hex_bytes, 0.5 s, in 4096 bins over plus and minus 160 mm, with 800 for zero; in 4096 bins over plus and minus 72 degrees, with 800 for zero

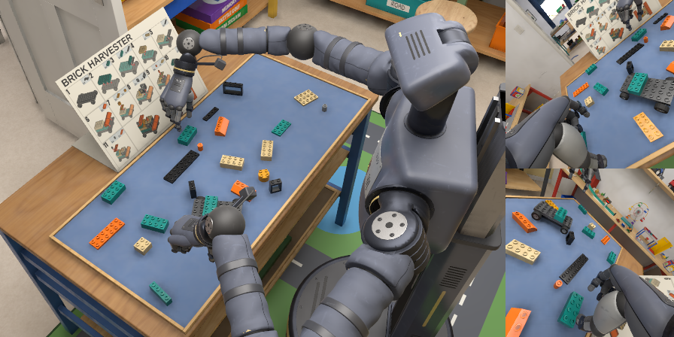R -201 1036 1067, 0 100 0, -40 0 -92, 28, tips 15 17 125, 15 77 126, 6 44 74, -10 40 66, -22 39 59. L -129 987 610, 1 100 0, 82 -1 -57, 49, tips 15 -3 124, 15 -91 126, 6 -43 74, -10 -40 66, -22 -39 59. Base. Camera 1859, 0 76 65, 100 0 0

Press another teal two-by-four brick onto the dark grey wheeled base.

800800800800800800B408008008008008008008008008008008008008008008009D513B9178057F769FAEC8007878008008AE802800800800800800800800800800800800800
